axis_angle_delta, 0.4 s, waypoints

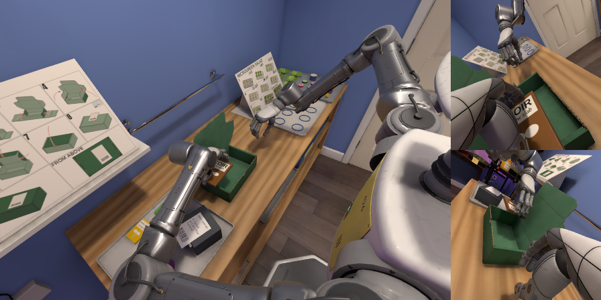R 551 -356 122, 10 18 -98, 50 84 21, 27, tips 15 29 134, 25 72 136, 7 73 135, -11 72 131. L 581 -52 126, -1 -7 -100, -6 100 -7, 104, tips 7 22 127, 25 -120 130, 7 -120 132, -11 -120 128. Base. Camera 202 338 762, 46 -55 -69, -80 -60 -5

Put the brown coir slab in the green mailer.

right position: 0.0 0.0 0.0; rotation: 0.99 -0.09 0.06 0.1; gripper: 2.7; thumb: 0.0 0.0 0.0; index: 0.1 0.0 0.0; middle: 0.0 0.1 0.0; ring: 0.0 0.0 0.0
left position: 0.0 -8.4 -1.2; rotation: -0.33 -0.68 0.66 1.0; thumb: -0.3 -1.3 0.4; index: 0.0 1.0 0.3; middle: 0.0 0.7 0.1; ring: 0.1 0.3 0.1
base: 0.0 0.0 0.0
